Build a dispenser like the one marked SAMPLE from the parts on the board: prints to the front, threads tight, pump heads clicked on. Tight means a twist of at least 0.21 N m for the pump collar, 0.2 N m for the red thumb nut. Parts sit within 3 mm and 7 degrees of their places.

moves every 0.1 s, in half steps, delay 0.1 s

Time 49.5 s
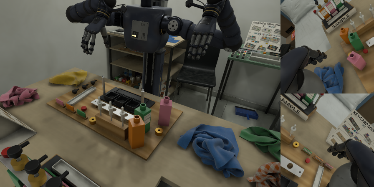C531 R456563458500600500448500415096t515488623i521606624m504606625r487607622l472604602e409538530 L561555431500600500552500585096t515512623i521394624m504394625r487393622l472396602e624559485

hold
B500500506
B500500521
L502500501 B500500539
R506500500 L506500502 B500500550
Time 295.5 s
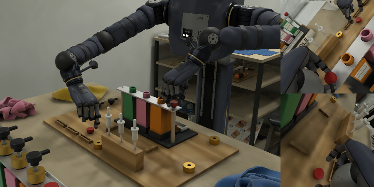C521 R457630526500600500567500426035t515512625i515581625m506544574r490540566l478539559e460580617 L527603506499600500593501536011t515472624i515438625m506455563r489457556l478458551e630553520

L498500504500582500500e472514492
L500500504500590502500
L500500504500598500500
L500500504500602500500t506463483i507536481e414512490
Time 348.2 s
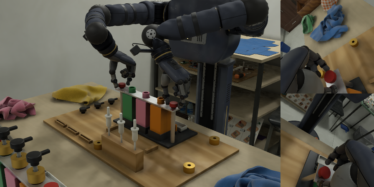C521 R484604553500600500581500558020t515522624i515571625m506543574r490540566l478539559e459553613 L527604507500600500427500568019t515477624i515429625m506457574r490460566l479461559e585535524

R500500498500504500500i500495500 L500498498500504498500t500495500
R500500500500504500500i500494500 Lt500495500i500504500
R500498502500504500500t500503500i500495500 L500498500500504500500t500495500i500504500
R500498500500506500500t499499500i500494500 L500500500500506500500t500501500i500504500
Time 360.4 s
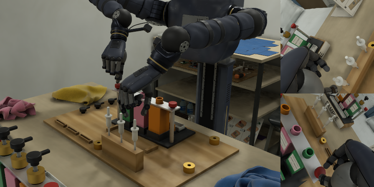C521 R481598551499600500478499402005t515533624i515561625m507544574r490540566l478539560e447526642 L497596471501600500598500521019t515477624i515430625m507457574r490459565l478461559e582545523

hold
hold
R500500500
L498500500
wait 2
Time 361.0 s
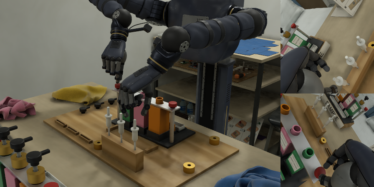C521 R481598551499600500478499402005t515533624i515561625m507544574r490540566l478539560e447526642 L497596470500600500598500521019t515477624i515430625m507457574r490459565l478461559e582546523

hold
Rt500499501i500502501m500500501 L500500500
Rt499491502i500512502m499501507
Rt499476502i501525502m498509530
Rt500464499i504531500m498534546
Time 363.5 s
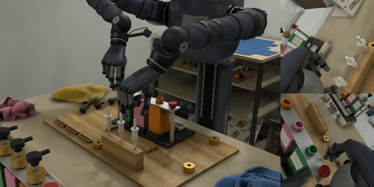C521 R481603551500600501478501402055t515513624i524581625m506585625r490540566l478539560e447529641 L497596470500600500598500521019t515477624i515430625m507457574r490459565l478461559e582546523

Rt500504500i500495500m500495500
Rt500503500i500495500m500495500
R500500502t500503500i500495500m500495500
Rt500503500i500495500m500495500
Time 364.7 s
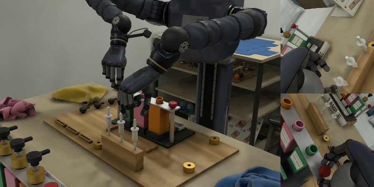C521 R481604551500600500478500402025t515526624i524566626m506566625r490540566l478539560e447529641 L497596470500600500598500521019t515477624i515430625m507457574r490459565l478461559e582546523

Rt500504500
Rt499500500i500499500m500498499
R502500500t500508498i499494499m499493498r500500499l500500499
R502500500500502500500t501516495i499490497m499489496r500500497l501500497
R502500500500504500500t503525491i498487496m499485494
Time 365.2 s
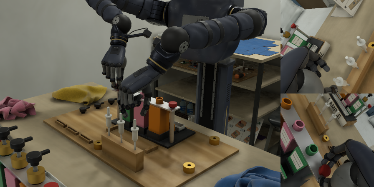C521 R481604551500600500478500402021t515529624i524566626m506566626r490540566l478539559e447529641 L496596470500600500598500521019t515477624i515430625m507457574r490459565l478461559e582546523

R500500500500504500500t503526490i498487496r500500497l501501497
R500500502500504500500m500485494r500500497
R500500500500506500500t504529488i498486495m500484493l500500498
R500500500500512500500t505532486i498483494m500482492r500500497l500500498
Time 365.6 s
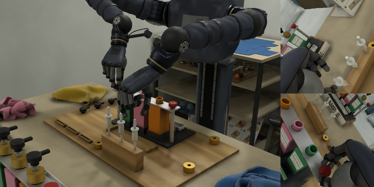C521 R481604551500600500475500403018t515531624i524564625m505565625r490540562l479540556e447529641 L497596470500600500598500521019t515477624i515430625m507457574r490459565l478461559e582546523

R500500500500524500500t506536483i497482493m500480491l500500498
R500500500500536500500r500501497l500501498e514488476
R500500500500542500500l500501498
R500500502500544502500r500501498l500501498
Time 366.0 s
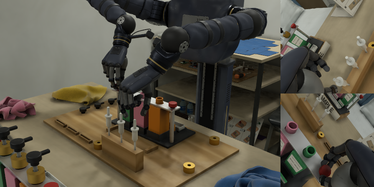C521 R481604551500600500464500407018t514531624i524563625m507565625r490540559l479540553e448528638 L496596470500600500598500521019t515477624i515430625m507457574r490459565l478461559e582546523

R498500502500544502500
R498500502500538500500t512535483i497484494m497478489r500501499l500501499
R496500504500522500500
Rt516536483i498486495m496477489r499501499
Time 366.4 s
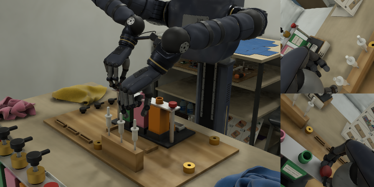C521 R482604551500600500437500422017t508532623i524561624m509566626r490541557l478541551e452527631 L497597470500600500598500521019t515477624i515430625m507457574r490459565l478461559e582546523

Rt518536483r499501499
hold
R500500500500500500500
R500500500t518536482i495486494
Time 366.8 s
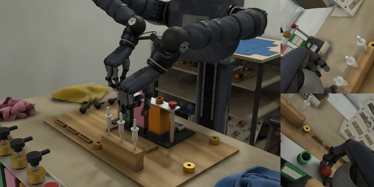C521 R481604551500600499433499426016t509532623i526561625m507566626r490543556l478542551e452527631 L497596470500600500598500521019t515477624i515430625m507457574r490459565l478461559e582546523

hold
hold
R500500500500500500500t520536482i496485494
hold
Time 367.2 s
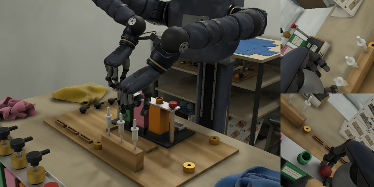C521 R482604551500600499434499425016t509532623i524561625m506566626r490543556l478542551e452527631 L497596470500600500598500521019t515477624i515430625m507457574r490459565l478461559e582546523

hold
Rt521537481
Rt515531487i497487495m499481492 L500502500t500498500i500502500
R498500502502492500500t507512497i499495499m500492498 L500510502t500496500i500504500
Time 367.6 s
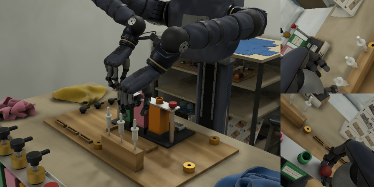C521 R482604551500600499434499425017t514532624i524561625m506566626r490543556l478542551e452527631 L497596470500600500598500521019t515477624i515430625m507457574r490459565l478461559e582546523

R494500504502480500500t491498500i500501500m501500500 L502520504500500502500
R494498506502474500500t486494500i501503500m501502500 L502524504t499497500i499504500
R496498506500472500500t488494500i500504500m500503500 L500524502500498500500t499497500i499504500
R496498504500476500500t493496499i500504500m500504499 L498520502t500497500i500504500
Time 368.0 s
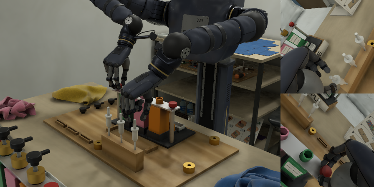C521 R482604551499600500446500416021t513529624i524564625m506568626r490543556l478542551e450528633 L497601471500600500598500521012t515473624i515434625m507457574r490459565l478461559e583547522

R498496502500482500500t500488500i500512500m500510499r500498503l500499501 L498514500500500500500t500497500i500505500
R500488500t503483501i500521500m500515500r500498506l501498505 L500506500t500497500i500504500
R502480500t504487501i499515500m500510500r500498506l500499504 Lt500497500i501505500
R496470508i499506500m500504500r500500503l501499506e500480518 Lt500497500i501505500
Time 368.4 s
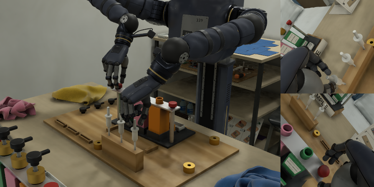C521 R481602551500600500455500411050t512515624i524581625m506581626r490541560l478540554e449528637 L497603471500600500598500521006t515469624i515440625m507457574r490459565l478461559e583549522

R486460518i500499500r500500502e496476532 Lt500497500i501505500
R472454536t501499500i500498500r500500502l501499503e488478556 Lt500497500i500505500
R462450552r500500502e482484576 Lt500497500i500505500
R454454562r500500502l500500501e482492588 Lt500496500
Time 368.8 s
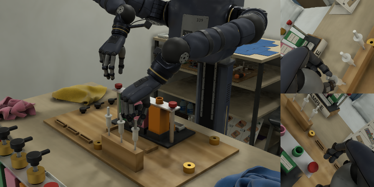C521 R477594557499600500455500411055t515512624i524582625m506582625r490540564l479539559e448524644 L497603471500600500598500521000t515466624i516445626m507457574r490459565l478461559e583549522

R452460564r500500502l500500501e484498590 Lt500497499i501504498
R456470558 Lt501493497i502508496m500500497r500500498l500500498
R462480550 Lt501489496i502511495r500500497l501500497
R472494538 Lm500500497r500500497
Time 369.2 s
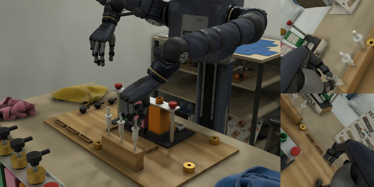C521 R467586569500600500455499411055t515512624i524582625m506582625r490540566l479539560e444524662 L497603471500600500598500521000t515465624i517447625m507457572r490459564l478461558e583549522

R482504524 Lm500500497r500500497l501499498
R492506512 Lm500500497r500500497l500500498
Lm500500497l500500498
R500500500 Lt502490497m500500497r500500497l500500498
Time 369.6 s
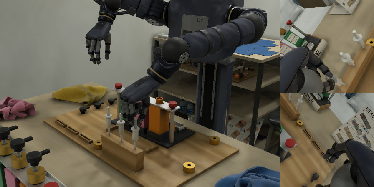C521 R464586574500600500455500411055t515512624i524582625m506582625r490540566l479539560e443526670 L497603471500600500598500521000t515465624i517447625m507456568r490459561l479460555e583549522

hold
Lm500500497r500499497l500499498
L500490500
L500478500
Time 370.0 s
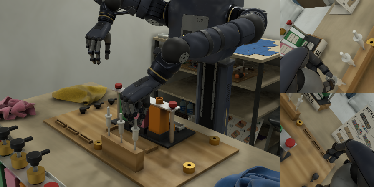C521 R464586574500600500455500411055t515512624i524582625m506582625r490540566l479539560e443526670 L497603471500600500598500521000t515465624i517447625m507456565r490459557l479460552e583549522

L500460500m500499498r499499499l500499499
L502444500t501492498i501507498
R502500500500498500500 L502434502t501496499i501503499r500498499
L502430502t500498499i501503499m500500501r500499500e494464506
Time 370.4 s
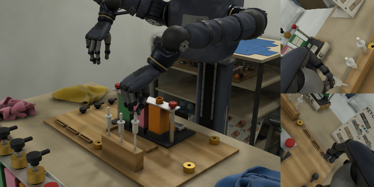C521 R464586574500600500455500411055t515512624i524582625m506582625r490540566l479539560e443526670 L497594471500600500598500521000t516460623i517451624m507455563r490458556l478458551e583546522

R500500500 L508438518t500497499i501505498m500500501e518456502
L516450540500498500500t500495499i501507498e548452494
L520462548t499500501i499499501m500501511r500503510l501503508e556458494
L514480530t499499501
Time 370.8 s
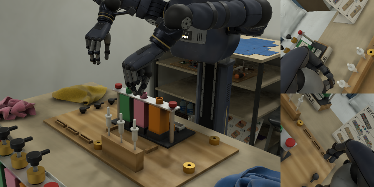C521 R464586574500600500456500410055t515512624i524582625m506582625r490540566l479539560e443526670 L499582476500600500597500522000t516462623i517450624m507456564r490458557l478459552e588537522

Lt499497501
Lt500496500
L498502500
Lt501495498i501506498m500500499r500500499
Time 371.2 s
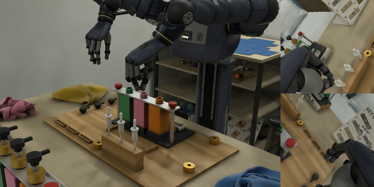C521 R464586574500600500456500410055t515512624i524582625m506582625r490540566l479539560e443526670 L500580478500600500597500522000t515460625i516448626m507456574r490460566l479461559e592534522

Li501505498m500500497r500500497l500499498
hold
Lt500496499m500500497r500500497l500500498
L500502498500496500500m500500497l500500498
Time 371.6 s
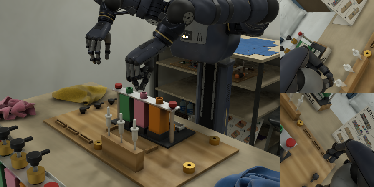C521 R464586574500600500456500410055t515512624i524582625m506582625r490540566l479539560e443526670 L500580479500600500597501522000t515460624i517448625m507456572r490460563l479460557e592534522

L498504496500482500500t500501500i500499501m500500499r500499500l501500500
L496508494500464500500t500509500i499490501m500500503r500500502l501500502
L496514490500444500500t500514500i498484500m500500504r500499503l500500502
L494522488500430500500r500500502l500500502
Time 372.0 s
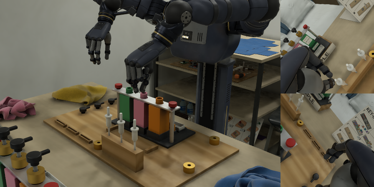C521 R464586574500600500456500410055t515512624i524582625m506582625r490540566l479539560e443526670 L500582477500600500592500540000t515465624i516443626m507456572r490460564l479461558e593532523

L494526488500424500500r500500502e470472516
L494526488500420500500i500498500e464496510
L494526488500420500500e454506512
L494528488500420500500e442516514
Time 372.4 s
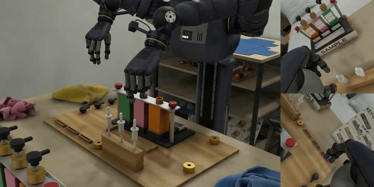C521 R464586574500600500456500410055t515512624i524582625m506582625r490540566l479539560e443526670 L498587475500600500556500583015t515474624i515432626m507456574r490460566l479461559e588527525

L494526488498420498500e430526518
L494526490498420498500e422540520
L494526490500420500500e418556524
L496530490500424500500e412564534
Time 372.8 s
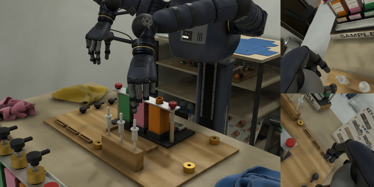C521 R464586574500600500456500410055t515512624i524582625m506582625r490540566l479539560e443526670 L497592472500600499502501600015t515474624i515433626m507456574r490460566l479461559e574533529

L498536492500438498500
L498538496500456498500
L500536500500478500500
L500530502
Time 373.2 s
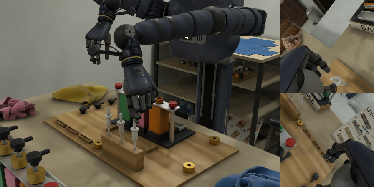C521 R464586574500600500456500410055t515512624i524582625m506582625r490540566l479539560e443526670 L496600471500600500462500593015t515474624i515433626m507456574r490460566l479461559e557545536

L502518500
hold
hold
Lt500499500i500502500
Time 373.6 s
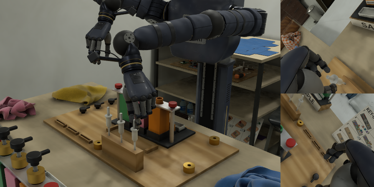C521 R464586574500600500456500410055t515512624i524582625m506582625r490540566l479539560e443526670 L497603471500600500462500592015t515474624i515433626m507456574r490460566l479461559e556548537

Lt500495500i500506500
L502500498
Lt500495500i500506500
Lt500496500i501506500
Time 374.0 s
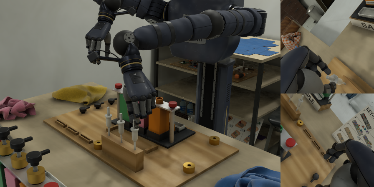C521 R464586574500600500456500410055t515512624i524582625m506582625r490540566l479539560e443526670 L497603471500600500462500592008t515470624i515438626m507456574r490460566l479461559e556548537

Lt500496500i501506500
Lt500496500i501506500
Lt500496500i501506500
Lt500496500
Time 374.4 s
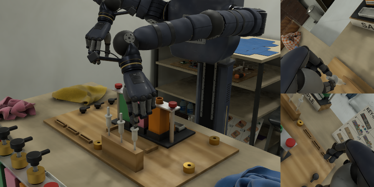C521 R464586574500600500456500410055t515512624i524582625m506582625r490540566l479539560e443526670 L497603471500600500462500592000t515465624i516444626m507456574r490460566l479461559e556548537

Lt500497499i501505498
Lt500492497i501510496m500500498r500500498l500500498
Lt501487495i502514494m500500497r500500497
Li502512495m500500497r500500497l501500497
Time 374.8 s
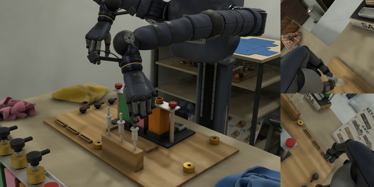C521 R464586574500600500456500410055t515512624i524582625m506582625r490540566l479539560e443526670 L497603471500600500462500592000t515465624i516447626m507456573r490460565l479461558e556548537

Lt502486495i502512495m500500497r500500497
Lm500500497r500500497l501499498
Lt503487496i502513495m500500497r500500497l500500498
hold
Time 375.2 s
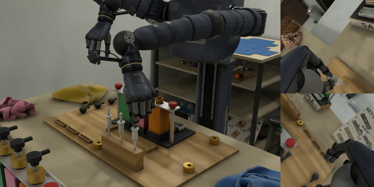C521 R464586574500600500456500410055t515512624i524582625m506582625r490540566l479539560e443526670 L497603471500600500462500592000t514464624i516447625m507456568r490460561l479460555e556548537

Lm500500497r500500497l500500498
hold
Lm500500497r500499498l500499498
hold
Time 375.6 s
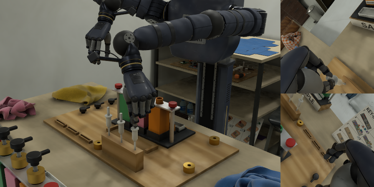C521 R464586574500600500456500410055t515512624i524582625m506582625r490540566l479539560e443526670 L497603471500600500462500592000t515464624i516447625m507456565r490460558l479460553e556548537

hold
L502498500t502491497i502509497m500499499r500499499
L502498502t500497499i500503499m500499500r499500500
L504500502t500501500i500499500m500500501r500501500
Lt500502500i499498500
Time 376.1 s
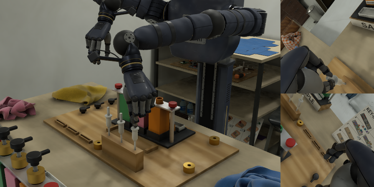C521 R464586574500600500456500410055t515512624i524582625m506582625r490540566l479539560e443526670 L497603471500600500462500592000t515465624i516446626m507455564r490459557l479459552e557548537

L502500500t500503500i500497500
Lt500504500i500496500
hold
Lt501500500i499495500m500500502r500500502l500500503
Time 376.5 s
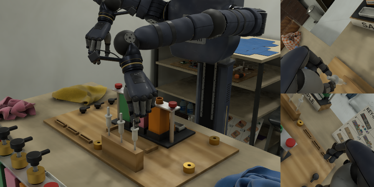C521 R464586574500600500456500410055t515512624i524582625m506582625r490540566l479539560e443526670 L497603471500600500462500592005t515469624i516442626m507456565r490460557l479459552e557548536

Lt500499500m500499504r500499505l500501503
Lm499499505r500500505
Lr500501503l501502503
Lr500501503
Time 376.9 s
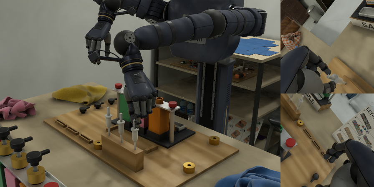C521 R464586574500600500456500410055t515512624i524582625m506582625r490540566l479539560e443526670 L497603471500600500462500592007t515468624i515438626m506455569r491460562l478461555e557548536

Lm500500502l501501502
Lt500496500i501506500m500502504r499499503l500499503
L500500498
Lt500496500i501507499
Lt500496500i500506499m500500501
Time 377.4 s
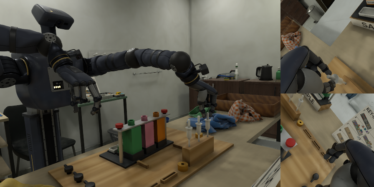C508 R456527401500600500590500456055t515512624i524582625m506582625r490540566l479539560e361467379 L559544435500600500408500461001t515466624i516442626m506457573r490460566l479461559e493489495

Lt500499500i500504500
Lt501496498i501505498r500500499l500500499
Lt501491497i502509496m500500497r500500497l500500497
Lt501487495i502511495
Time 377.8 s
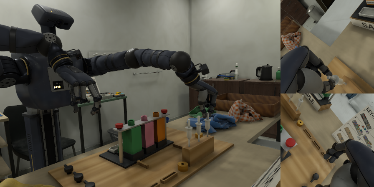C508 R456527401500600500590500456055t515512624i524582625m506582625r490540566l479539560e361467379 L560544435500600500408500461000t515465625i516445626m506457574r490460566l479461560e493489495

Lm500500497r500500497l501499497
Lm500500497r500500497
Li502511496m500500497l501499498
L500496500m500500497r500500497l500500498
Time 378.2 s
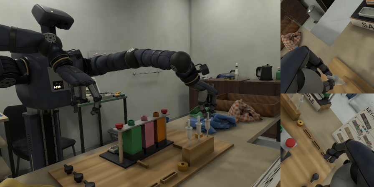C508 R456527401500600500590500456055t515512624i524582625m506582625r490540566l479539560e361467379 L560544435500600500408500461000t515463624i516446625m506456571r490460563l479460556e493489495

L500492500
L500482500t502489497m500500497r500499497l500500498
L500472500
L500464500m500500497r500499498l500499498
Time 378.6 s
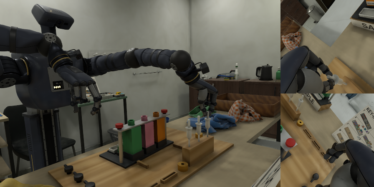C508 R456527401500600500590500456055t515512624i524582625m506582625r490540566l479539560e361467379 L560543435500600500408500461000t515463623i517446625m506456568r490460560l479460554e493488494

L498460500
L500464500m500499498r500499498
L500474502
L500484500
